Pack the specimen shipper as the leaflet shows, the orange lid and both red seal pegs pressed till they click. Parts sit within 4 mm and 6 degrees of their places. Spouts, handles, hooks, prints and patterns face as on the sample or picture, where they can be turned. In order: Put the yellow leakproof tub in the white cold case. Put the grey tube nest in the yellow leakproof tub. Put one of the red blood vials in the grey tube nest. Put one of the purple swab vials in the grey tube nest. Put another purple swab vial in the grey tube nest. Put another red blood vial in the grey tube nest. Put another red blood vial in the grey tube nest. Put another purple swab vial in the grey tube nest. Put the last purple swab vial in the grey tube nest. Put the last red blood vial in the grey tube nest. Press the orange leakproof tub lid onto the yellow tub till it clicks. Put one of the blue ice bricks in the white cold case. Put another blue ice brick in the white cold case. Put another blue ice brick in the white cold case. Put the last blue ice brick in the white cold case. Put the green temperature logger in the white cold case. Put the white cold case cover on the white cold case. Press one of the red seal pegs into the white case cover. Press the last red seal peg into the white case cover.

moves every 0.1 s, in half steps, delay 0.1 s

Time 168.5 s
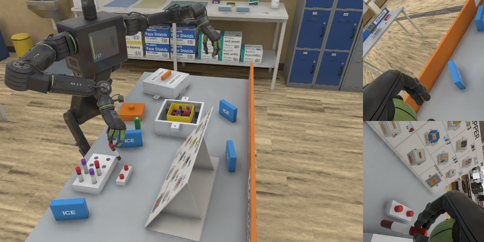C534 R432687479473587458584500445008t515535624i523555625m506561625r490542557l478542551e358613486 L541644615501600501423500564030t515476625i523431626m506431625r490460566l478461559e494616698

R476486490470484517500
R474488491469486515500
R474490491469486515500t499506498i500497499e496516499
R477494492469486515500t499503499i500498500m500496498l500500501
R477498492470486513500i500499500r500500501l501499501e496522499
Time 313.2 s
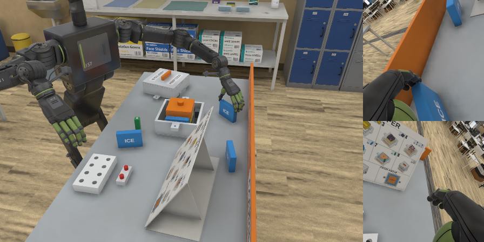C534 R412645440499600500576501435096t515475616i521618616m504619618r488619614l472612597e321617469 L563698572501600501445500584096t515516620i521389621m504388621r488388618l472391599e500635646

Lt500494501i500505501m500501500
Lt501483504i500509503m500504500
Lt501479505i499510503m500505501
Li499512504m500506502r500501501l500501501
Lt501481504i499515505m500507502r500502501l500502502
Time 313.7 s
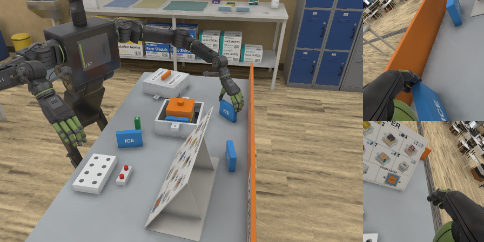C534 R412645440499600500576501435096t515475616i521618616m504619618r488619614l472612597e321617469 L563697572501600501445500584096t515513621i521388621m504389622r488392621l471394601e500635646

Lm500508502
hold
Lt500482503
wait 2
L499492502
L496482501
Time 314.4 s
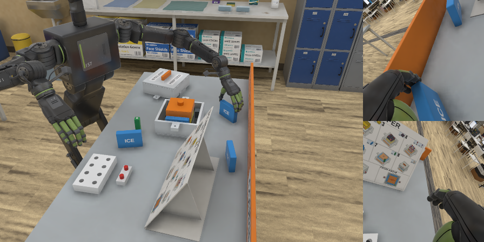C534 R411645440499600500576501435096t515475616i521618616m504619618r488619614l472612597e321617469 L563697572501600501445500584096t515513622i521388621m504389622r488394622l471396603e500635646

L491464498498504499500
L483446493498508501500
L469432486500516500500t499484503i500517505m500509502
L454424480500524500500
L443428475498530501500
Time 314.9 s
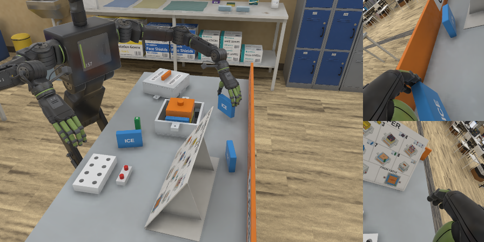C534 R412644440499600500576501435096t515475616i521618616m504619618r488619614l472612597e320617469 L558686570501600501453500588096t516513622i521388621m504389623r488394622l471396603e500632649

L436430473498534501500
L433438472499536502500
L433442472501536502500
L433450472501536502500e505486490
L433452470498536501500e507484488
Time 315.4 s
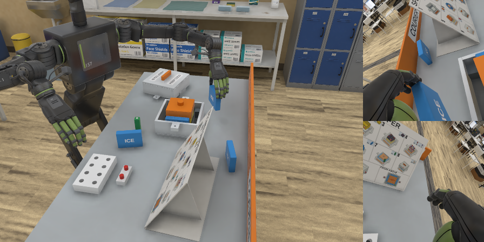C534 R412645440499600500576501435096t515475616i521618616m504619618r488619614l472612597e321617469 L541670562500600500483500598096t515514622i521388621m504389623r488394622l471396603e500628650

L433460472499536502500
L436470473501534502500
L440492474501532502500
L447514476499528502500
L465536487499518502500
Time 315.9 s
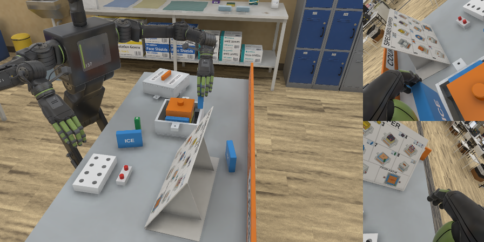C534 R411645439499600500576501435096t515475616i521618616m504619618r488619614l472612597e321618469 L525664554499600500514500599096t515514622i521388621m504389623r488394622l471396603e502626646

L484544496500508500500t498484502i500517505
L494536502
L499520502
L501508502
Li499519506
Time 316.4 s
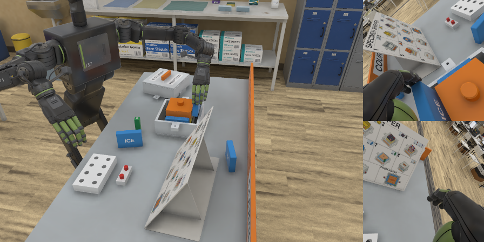C534 R412645440499600500576501435096t515475616i521618616m504619618r488619614l472612597e321618469 L522673553499600500520500598096t515512622i522387621m504388623r488394622l471396603e502630645

hold
hold
L495498504499500498500t498487501i499522506m501511502
L493502504501500498500
R499498502 L491504505501500496500
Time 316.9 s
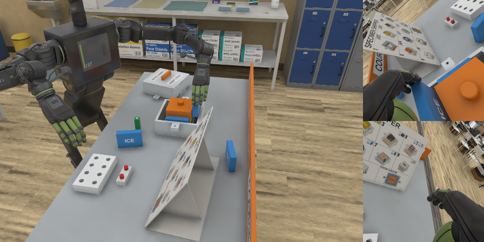C534 R412645439499600500576501435096t515475616i521618616m504619618r488619614l472612597e321618469 L521674553499600500520500598096t515512623i521386620m504387623r488394622l471396603e502630645

L492506502501500496500i500520506m500511502
L495512504
L496518501
L501524502t497488501i499522506
L504528501
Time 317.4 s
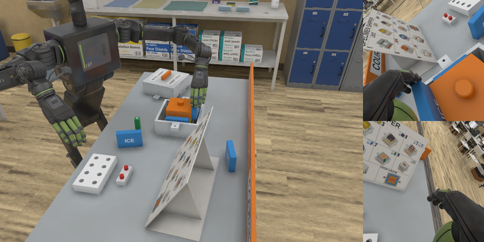C534 R411645440499600500576501435096t515475616i521618616m504619618r488619614l472612597e321618469 L520678553501600501520499598096t515512623i522387620m505387623r488394622l471396603e501631646

L502528501
L501526502
L501520502e501502496
L499514502
L499504502
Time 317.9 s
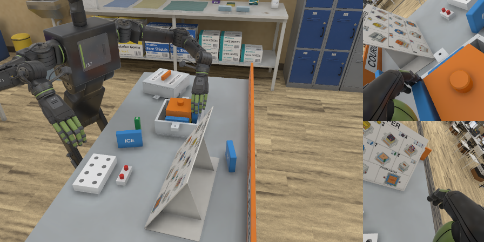C534 R412645440499600500576501435096t515475616i521618616m504619618r488619614l472612597e321618469 L521685553501600501520498598096t515512622i522387621m505388623r488394622l471396603e501634645

L499500502t499488502i499522506
hold
hold
hold
L498506501
L496516501499500498500
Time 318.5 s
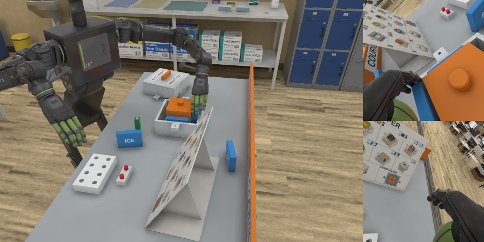C534 R412645440499600500576501435096t515475616i521618616m504619618r488619614l472612597e321618469 L521686553501600501520499598096t515514622i522388621m505389623r488394622l471396603e501634645

L497526503
L496530501499498498500
L496528501
L497518503
hold
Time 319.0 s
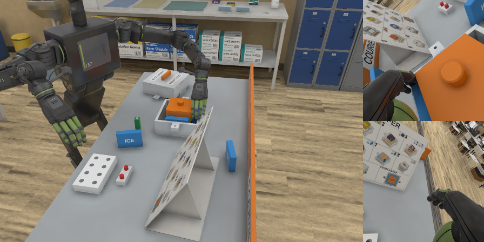C534 R412645440499600500576501435096t515475616i521618616m504619618r488619614l472612597e321618469 L521693553502600501519499598096t515514622i521388621m504389623r488394622l471396603e500636645

L496500501
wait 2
L497502503t500490502i500516505m500506501
Lt500497501i500505502m500502501
Lt500501499i500499499m500499499r500499500l500499500
L499498502t500503498i500497498m500497498r500496498l500497498
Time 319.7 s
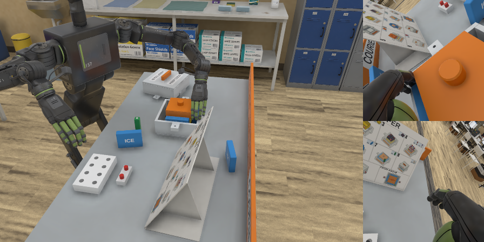C534 R411645440499600500576501435096t515475616i521618616m504619618r488619614l472612597e321618469 L521694553503600501519499598096t515515622i521388621m504388623r488394622l471396603e500637645

L499492502t500504497i500495496m500495496r500494497l500496497
L498482501t500503498i501498499m500498499r500494496l500495497
L498466501t500505498i501492495m500493496r500491494l500491493
L499450502t500507497i501493495m500495497r500491494
L503432503t500506497i501493495
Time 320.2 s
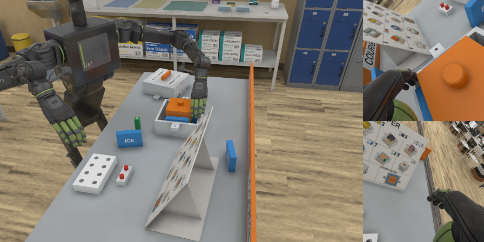C534 R412645439499600500576501435096t515475616i521618616m504619618r488619614l472612597e321618469 L520690553503600501519499598096t515521618i521381616m504382619r488384616l472391599e500636645

L516424504500498500500t499504498i500501500l500496497
L542430508500494500500t498501499l500496497
L569448513500488500500t500501499l500496496e509474487
L588474514498486501500l499496496
L594496516499486502500
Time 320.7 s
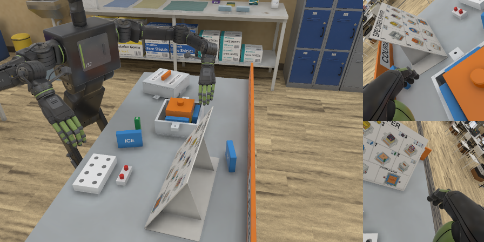C534 R411645439499600500576501435096t515475616i521618616m504619618r488619614l472612597e321618469 L531673555503600501513499599096t514526616i521380615m504380617r488379613l473387596e502630645

L591510517501486502500
L584512515500486500500
L569510513499488498500
L553506511499492498500
L536504508499494498500
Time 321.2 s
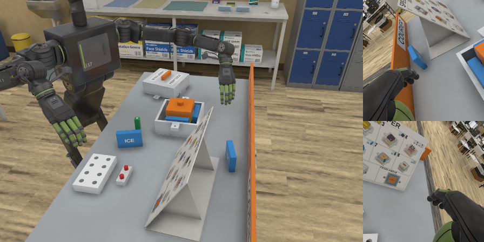C534 R412645439499600500576501435096t515475616i521618616m504619618r488619614l472612597e321618469 L553676558501600501502499600096t515526615i521380615m504380617r488379613l472386595e504630636

L520502504500496500500
L507500502
hold
L499498502
hold
B501499500
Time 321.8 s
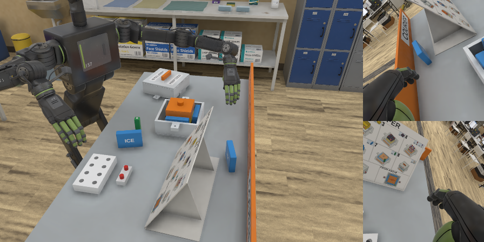C534 R411645440499600500576501435096t515475616i521618616m504619618r488619614l472612597e321618469 L558677559501600501499499600096t515526615i521380615m504380617r488379613l472386595e504630632

B504495500
B510487500
B517477500
B524468500
B530461500
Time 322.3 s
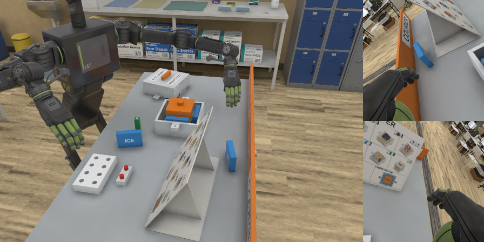C534 R411644432499600500576500435096t515475616i521618616m504619618r488619614l472612597e321618462 L557677552501600500499500600096t515526615i521380615m504380617r488379613l472386595e504630625

B534454500
B537450500
B539448500
B540448500
B539449500
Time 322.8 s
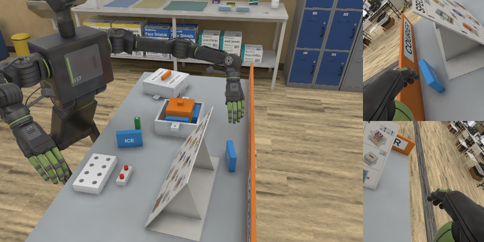C534 R410645399499600500576501435096t515475616i521618616m504619618r488619614l472612597e319618432 L556677518501600501499499600096t515526615i521380615m504380617r488379613l472386595e502630594

B537451500
B533456500
R497496505500500500500 B528462500
B522469500
B516479500
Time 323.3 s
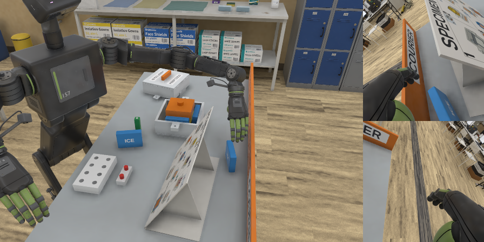C534 R408645368499600501576501435096t515475616i521618616m504619618r488619614l472612597e317618401 L554677488501600501499499600096t515526615i521380615m504380617r488379613l472386595e501630564

B509488500
hold
hold
hold
hold
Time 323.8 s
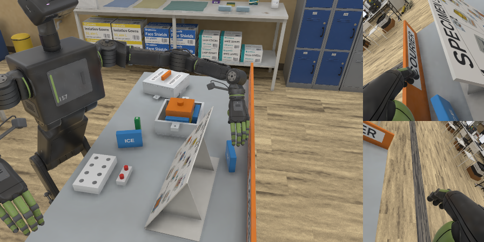C534 R408644364499600500576501435096t515475616i521618616m504619618r488619614l472612597e317618393 L554677484501600500499500600096t515526615i521380615m504380617r488379613l472386595e500630557

hold
hold
hold
hold
hold
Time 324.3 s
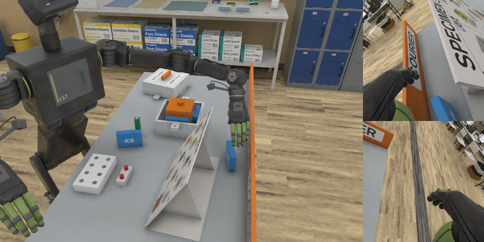C534 R408645363499600501576501435096t515475616i521618616m504619618r488619614l472612597e317618393 L554677483501600501499499600096t515526615i521380615m504380617r488379613l472386595e500630556

L499504502
L498514501
L498526501
L499536502
L499542502
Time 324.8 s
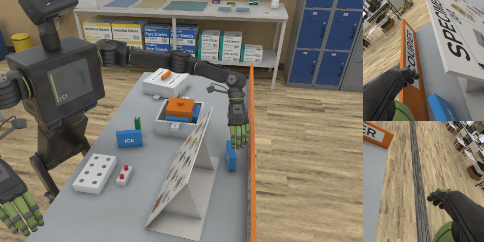C534 R408645364499600501576501435096t515475616i521618616m504619618r488619614l472612597e317618393 L554681483501600501499499600096t515526615i521380615m504380617r488379613l472386595e500632556

R499498502 L499542504
L499530502
L499518502
L499506502
hold
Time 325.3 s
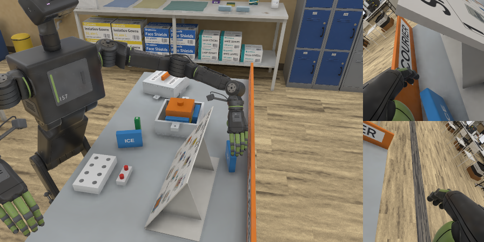C534 R408645364499600501576501435096t515475616i521618616m504619618r488619614l472612597e317618393 L554689483501600501499499600096t515526615i521380615m504380617r488379613l472386595e499636555

hold
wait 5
L499504502
L501512502
L501522502498500501500
L500528500t500497501i500504503m500504502r500504503l499500500
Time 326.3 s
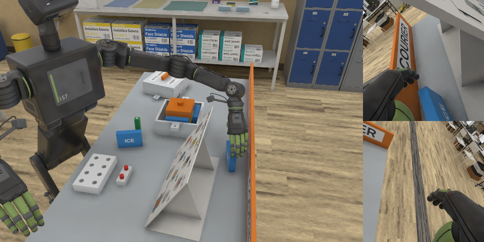C534 R408645364499600501576501435096t515475616i521618616m504619618r488619614l472612597e317618393 L554692484501600501499499600096t515526615i521380615m504380617r488379613l472386595e499637554

L498526501t500496502i500501500m500502501
L498518501t500491504i500503501m500504501r500506504l500502502
L499510502499498498500t500497502i500504503m500505503
L499504502t500498501i500502502
Lt500500501i500502502
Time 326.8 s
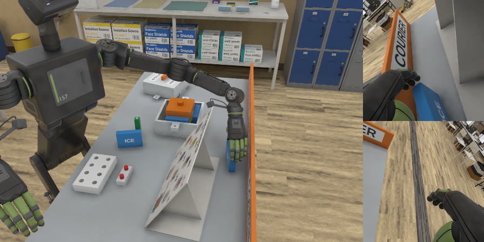C534 R408645364499600501576501435096t515475616i521618616m504619618r488619614l472612597e317618393 L554697483501600500499500600096t515520619i521384618m504385620r488386617l472389597e498639553

Lt500499500m500501500
Lt500491503i500505502m500502500r500503502l500503502
Lt500498501i500504503m500503502
hold
Lt501500500i500500499m500499500r500503501l500502501
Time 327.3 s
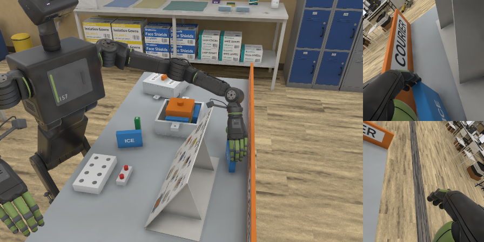C534 R408645364499600501576501435096t515475616i521618616m504619618r488619614l472612597e317618393 L554697484501600500499500600096t515517620i521387621m504388622r488388619l472392599e498640553

Lt501489503i500504500m500501499r500502501
Lt501479505i500507502m500504500
Lt500479504i500509503
Lt500481504i499512504m500507502r500501501l500501501
Li499514504m500509502r500502501
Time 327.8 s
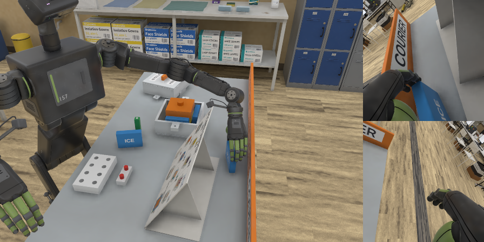C534 R408645364499600501576501435096t515475616i521618616m504619618r488619614l472612597e317618393 L554697483501600500499500600096t515512622i521387620m504387622r488391620l472393600e498640553

Li499514505
hold
Lt501481503
hold
hold
L499492502
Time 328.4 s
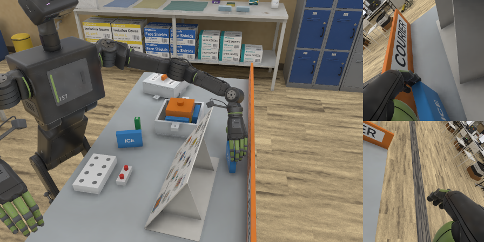C534 R408645364499600501576501435096t515475616i521618616m504619618r488619614l472612597e317618393 L554697483501600500499500600096t515512622i521387620m504388622r488392621l472394601e498639553

L499482502
L499462502t499483503m500510502
L498440501
L495418497498494501500e508464514
L494404493500488500500e509456516
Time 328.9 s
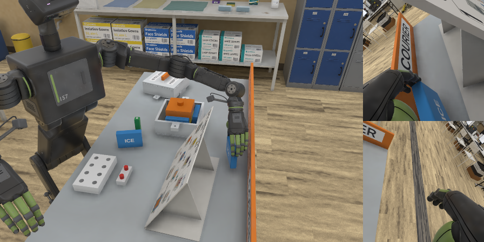C534 R408645364499600501576501435096t515475616i521618616m504619618r488619614l472612597e317618393 L554689484501600500498500600096t516512622i521387620m504388622r488392621l472394601e499637555

L491396490500482500500t498483503i500515505e507456517
L490394488501476502500e504458513
L490394486499472502500e505456509
L489392484498468501500e504452507
L487392485500466500500
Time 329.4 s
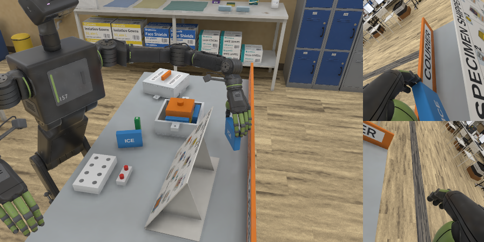C534 R408645364499600501576501435096t515475616i521618616m504619618r488619614l472612597e317618393 L552662480500600500477500597096t514513622i521388621m504389623r488392621l472394601e500625560

L487394485501466502500t499481503i500513504
L486394481499464502500
L486398481499464502500
L487404483500464500500
L487410483500464500500
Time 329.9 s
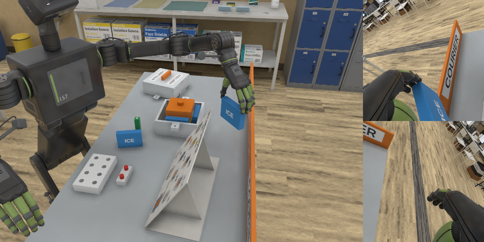C534 R408645364499600501576501435096t515475616i521618616m504619618r488619614l472612597e317618393 L549635476499600499447500585096t514513622i521388621m504388622r488392621l472394601e501613558

L487422485498466501500
L488436487498468501500t500483503
L488468489501474502500
L491498492501480502500e498488488
L495514497500490500500
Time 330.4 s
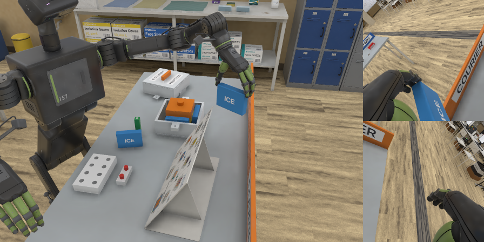C534 R408645364499600501576501435096t515475616i521618616m504619618r488619614l472612597e317618393 L546620471499600499425500566096t514513622i521388621m504388622r488392621l472394601e501604552

L499514502
L499508504
L499502502500500500500
hold
hold
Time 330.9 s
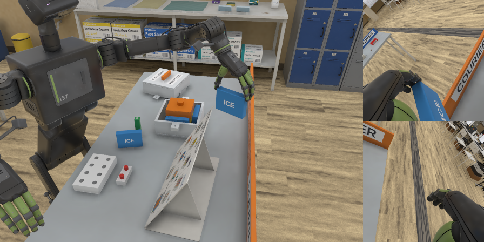C534 R408645364499600501576501435096t515475616i521618616m504619618r488619614l472612597e317618393 L546623471499600499423500564096t514513622i521388621m504388622r488392621l472394601e501604552

B499500501
B495500508
B486500521
Lt500484503i499514504 B476500537
B466500550
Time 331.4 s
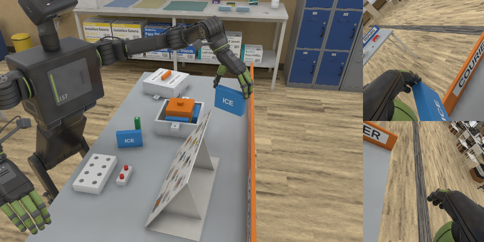C534 R412645366499600501579501439096t515475616i521618616m504619618r488619614l472612597e318618393 L546624479499600499421499561096t514513622i521388621m504388622r488392621l472394601e498604557

B459499561
B453499569
B452498572
B452498572
B454498569
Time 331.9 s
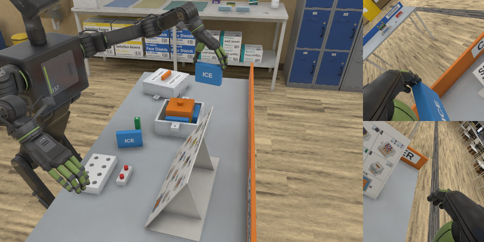C534 R425644393499600500591501459096t515475616i521618616m504619618r488619614l472612597e328618395 L528623535499600498408500540096t514513622i521388621m504389623r488392621l472394601e466604596

B457499564
B464499555
B473499542
B482500528
B492500512
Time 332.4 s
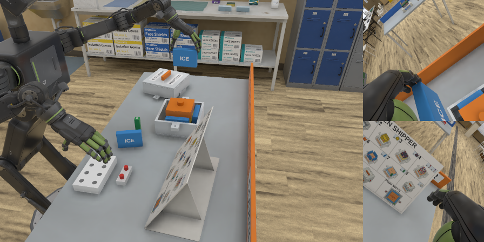C534 R433644416499600500598501478096t515475616i521618616m504619618r488619614l472612597e339618399 L505623576500600498402500521096t514513622i521388621m504389623r488392621l472394601e430605624

hold
hold
hold
hold
hold
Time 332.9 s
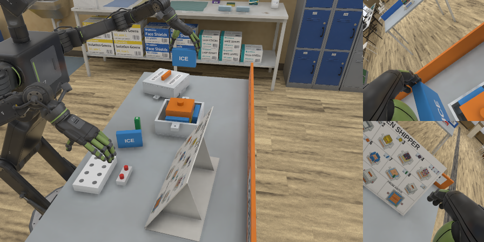C534 R434645416499600500598501479096t515475616i521618616m504619618r488619614l472612597e340618399 L505624576499600498402500520096t514513622i521388621m504389623r488392621l472394601e426605626

hold
hold
hold
L500506500
L496516501t500484503i500514504m501510502
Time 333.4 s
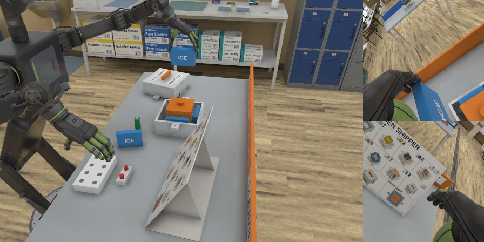C534 R434645417499600500598501479096t515475616i521618616m504619618r488619614l472612597e340618399 L504623577500600498402500520096t514513622i521388621m504389623r488392621l472394601e426605626

L495534504
L497550503
L499574504
L499590502500498500500
L497600503
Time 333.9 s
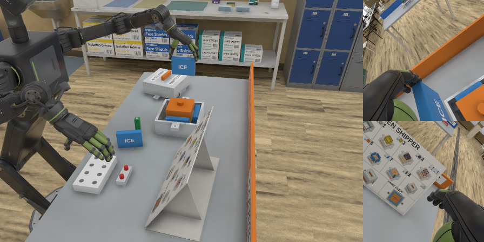C534 R433645417499600500598501479096t515475616i521618616m504619618r488619614l472612597e340618399 L504638577500600498402500520096t515513622i521389621m504389623r488392621l472394601e425610629

L497602503e493536512
L499600502
L499594502
L496580501
L496560501
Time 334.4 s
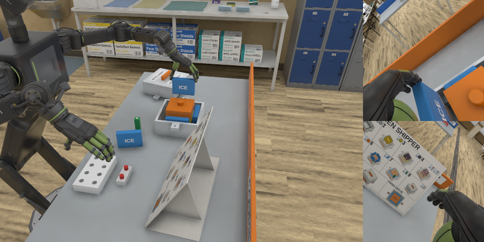C534 R434645417499600500598501479096t515475616i521618616m504619618r488619614l472612597e340618399 L504665577499600499402500519096t515514622i521389621m505389623r488392621l472394601e423621632

L498540501
L498522501500498500500
L498506501
hold
hold
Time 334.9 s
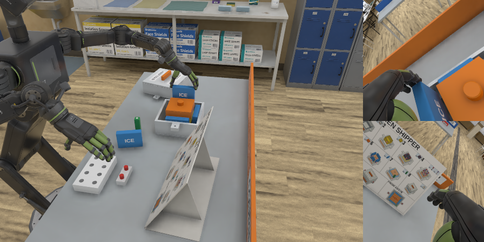C534 R434645417499600500598501479096t515475616i521618616m504619618r488619614l472612597e340618399 L504673577499600499402500518096t515514622i521389621m505389623r488392621l472394601e422626632

L498496501
hold
L496498495501500498500
L495500491
L493502490503502497500
L493504492
L496512495
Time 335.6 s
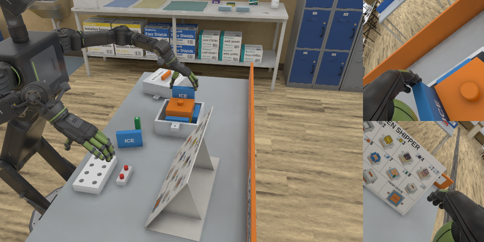C534 R434645417499600500598501479096t515475616i521618616m504619618r488619614l472612597e340618399 L504674576501600500402501519096t515514622i521389621m505389623r488392621l472394601e423626632

L498518499
L499522504
L500526508
L498528507
L497524505e501504498
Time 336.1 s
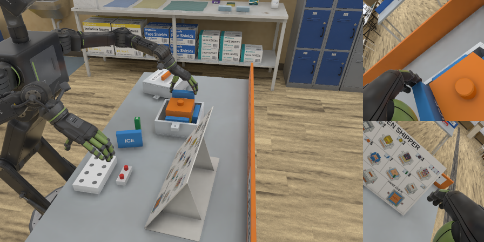C534 R434645417499600500598501479096t515475616i521618616m504619618r488619614l472612597e340618399 L504680576501600501402501519096t515514622i521389621m505389623r488392621l472394601e423628631

L497520503
L499514502
L498506501
hold
hold
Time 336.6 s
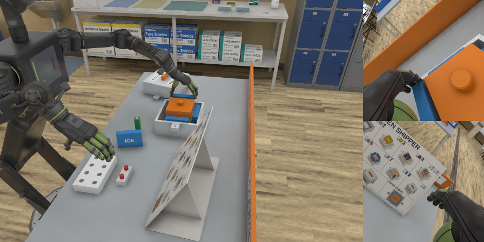C534 R434645417499600500598501479096t515475616i521618616m504619618r488619614l472612597e340618399 L504686576501600501402501519096t515514622i521389621m505389623r488392621l472394601e422630631

L496504501
L496514499
L497526497
L497532497499502498500
L498528499
